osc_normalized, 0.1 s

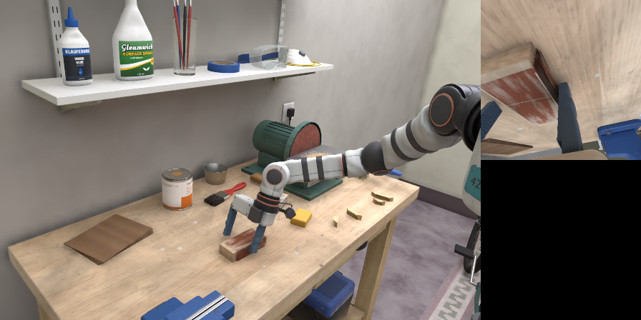R 408 -374 24, 27 20 -94, -57 82 1, 96. Camera 600 435 620, -16 -91 -38, -99 15 6

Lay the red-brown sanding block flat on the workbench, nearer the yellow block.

[0.006, 0.000, -0.008, 0.000, 0.000, 0.000, -1.00]
